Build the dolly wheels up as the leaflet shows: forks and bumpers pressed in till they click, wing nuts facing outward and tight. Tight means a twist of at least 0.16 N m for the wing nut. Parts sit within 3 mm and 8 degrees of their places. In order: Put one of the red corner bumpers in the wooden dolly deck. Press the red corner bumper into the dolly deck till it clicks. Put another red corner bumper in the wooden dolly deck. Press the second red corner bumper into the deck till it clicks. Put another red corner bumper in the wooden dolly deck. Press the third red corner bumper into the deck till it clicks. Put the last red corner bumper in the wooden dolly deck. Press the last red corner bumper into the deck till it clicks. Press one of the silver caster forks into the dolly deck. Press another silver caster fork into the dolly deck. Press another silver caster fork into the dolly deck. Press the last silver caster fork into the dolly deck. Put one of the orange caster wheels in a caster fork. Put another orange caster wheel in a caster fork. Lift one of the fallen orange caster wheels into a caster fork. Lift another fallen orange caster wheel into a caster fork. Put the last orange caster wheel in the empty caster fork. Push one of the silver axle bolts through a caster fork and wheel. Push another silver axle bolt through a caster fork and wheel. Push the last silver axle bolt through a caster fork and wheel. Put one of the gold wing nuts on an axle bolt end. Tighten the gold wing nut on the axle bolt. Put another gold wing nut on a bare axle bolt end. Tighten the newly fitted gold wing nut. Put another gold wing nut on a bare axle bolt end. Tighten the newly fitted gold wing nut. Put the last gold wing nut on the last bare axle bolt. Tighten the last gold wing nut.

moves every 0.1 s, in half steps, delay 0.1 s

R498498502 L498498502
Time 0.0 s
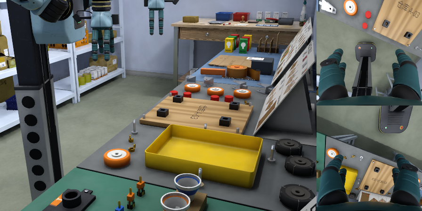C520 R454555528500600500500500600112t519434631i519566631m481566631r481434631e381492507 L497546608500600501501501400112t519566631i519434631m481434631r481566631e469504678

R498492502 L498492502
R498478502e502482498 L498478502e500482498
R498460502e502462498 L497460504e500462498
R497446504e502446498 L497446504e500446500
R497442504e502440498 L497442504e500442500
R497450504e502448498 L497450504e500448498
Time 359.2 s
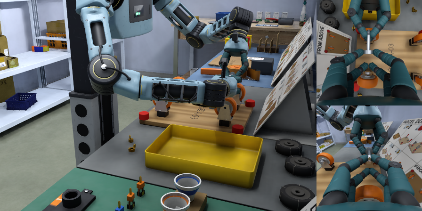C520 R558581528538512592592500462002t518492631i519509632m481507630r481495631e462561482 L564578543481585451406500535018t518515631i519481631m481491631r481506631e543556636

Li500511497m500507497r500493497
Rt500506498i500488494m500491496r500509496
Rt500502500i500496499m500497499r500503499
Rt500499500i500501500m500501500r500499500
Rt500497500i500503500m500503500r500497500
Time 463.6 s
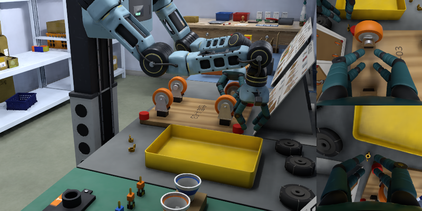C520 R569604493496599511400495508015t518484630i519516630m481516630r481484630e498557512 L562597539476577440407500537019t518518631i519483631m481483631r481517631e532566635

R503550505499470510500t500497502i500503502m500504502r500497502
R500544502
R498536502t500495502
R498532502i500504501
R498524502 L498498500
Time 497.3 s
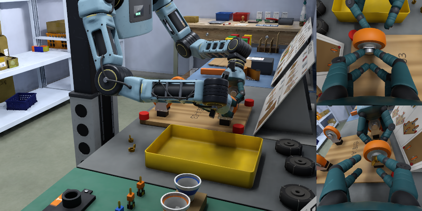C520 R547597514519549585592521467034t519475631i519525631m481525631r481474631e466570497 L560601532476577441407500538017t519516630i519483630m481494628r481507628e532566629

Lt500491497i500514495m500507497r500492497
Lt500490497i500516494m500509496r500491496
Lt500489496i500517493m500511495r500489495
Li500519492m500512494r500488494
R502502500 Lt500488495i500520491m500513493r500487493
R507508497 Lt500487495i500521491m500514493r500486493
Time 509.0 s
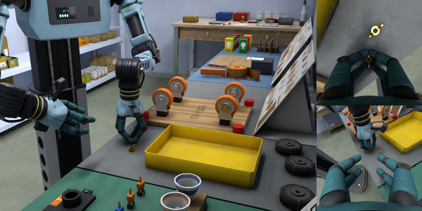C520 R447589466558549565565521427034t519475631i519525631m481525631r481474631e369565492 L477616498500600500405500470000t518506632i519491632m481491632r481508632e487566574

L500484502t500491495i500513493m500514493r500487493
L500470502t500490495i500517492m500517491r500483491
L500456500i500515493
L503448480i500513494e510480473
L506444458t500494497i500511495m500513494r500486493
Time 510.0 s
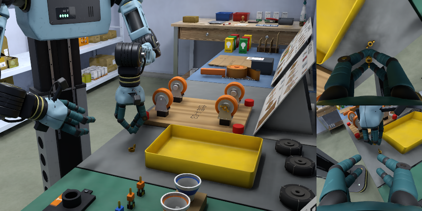C520 R447589466558549565565521427034t519475631i519525631m481525631r481474631e369565492 L478601484499600501405500470000t519504630i519494630m481492631r481507631e486555559

Li500512494
Li500513493m500515492
hold
L500498502498500500500
hold
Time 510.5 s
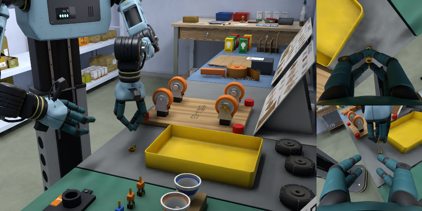C520 R447589466558549565565521427034t519475631i519525631m481525631r481474631e369565492 L479598480500600500405500470000t519503630i519494630m481493631r481507631e486552556

hold
B500500501
B500502508
B500506520
B501510536
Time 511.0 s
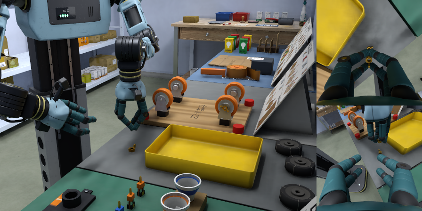C520 R448589467557549566566521428034t519475631i519525631m481525631r481474631e370565492 L480598481500600500405500469000t519503630i519494630m481493631r481507631e486553557

B501514550
B501518562
B500520570
B500521576
B500521577
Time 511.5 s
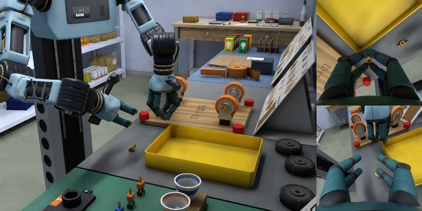C520 R481589485540549577581521445034t519475631i519525631m481525631r481474631e399565492 L508598507500600500415499448000t519503630i519494630m481493631r481507631e497553583

B501521575
B501520570
B501518562
B500514551
B500510537
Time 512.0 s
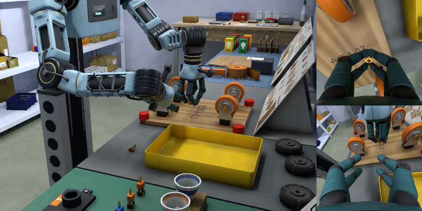C520 R507589509522549584591521464034t519475631i519525631m481525631r481474631e424565497 L529598536500600500428499430000t519503630i519494630m481493631r481507631e501553605

B500506521
hold
hold
hold
hold
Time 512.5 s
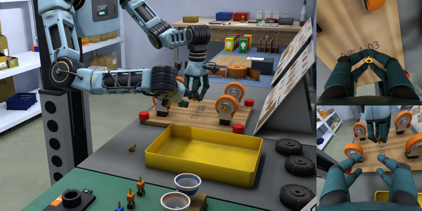C520 R512589516518549585592521468034t519475631i519525631m481525631r481474631e432565500 L532598544500600500432500427000t519503630i519494630m481493631r481507631e501553614

hold
hold
hold
hold
R498472524494500499500t500505500i500495500m500496500r500504500 L534490491483496508500
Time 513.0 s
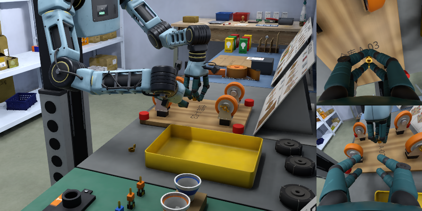C520 R512589516518549585592521468034t519475631i519525631m481525631r481474631e432565500 L532598544500600500432500427000t519503630i519494630m481493631r481507631e501553613

R498444552488500496500i500494500 L568482492463494515500
R497426590481500495500t500505500m500495500 L586476533442490526500
R496428623475502494500t500504500i500495500m500495501r500504501 L582478589427488531500
R494446649473502494500m500496501r500504501 L555486644418486534500
R494468663473500494500t500501500i500499500m500499500r500502500 L528492676416484536500
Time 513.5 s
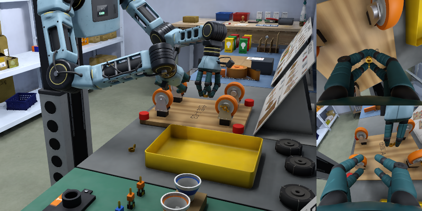C520 R512580528519558579593516466022t519481631i519519631m481520631r481479631e429567502 L544595548487595471438469428000t519503630i519494630m481493631r481507631e504554620

R493500665475500494500t500506499i500492498m500493498r500507498 L502498690415486538500
R493530657475500494500t500501500i500499500m500499500r500502500 L485504694417488540500
R494568637475500492500r500501500 L468508689419490542500
R495596613475500492500 L452512685418490544500
R496602582477498494500i500502500m500501500 L433516676418492544500e412522586
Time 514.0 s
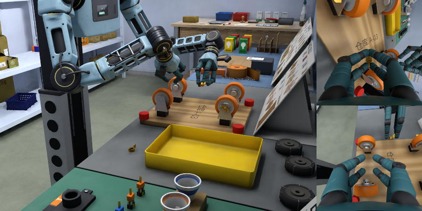C520 R511584558522571567593506464016t519484631i519516631m481517631r481483631e428571510 L543594582470559425458421455000t519503630i519494630m481493631r481507631e490570650

R495588558481498495500t500499500 L421520664420494545500e424508588
R495558532 L423518636430496538500e445494585
R496532516 L438514606445498530500e467486574
L460508567465498519500e485488548
hold
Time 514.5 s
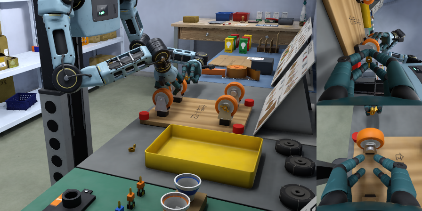C520 R511597567523577560593500464019t519482631i519517631m481517631r481483631e426573515 L530597609464510407482402496000t519503630i519494630m481493630r481507631e476571667

L490500513
L493498503
hold
hold
hold
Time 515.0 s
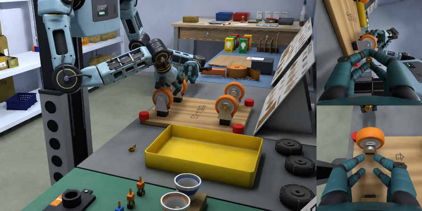C520 R511598567523577560593500464019t519482631i519517631m481517631r481483631e426573515 L528597612464504407485401501000t519503630i519494630m481493630r481507631e475571670

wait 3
R498500498
L496500497
hold
hold
R509514505
R518526513500502500500
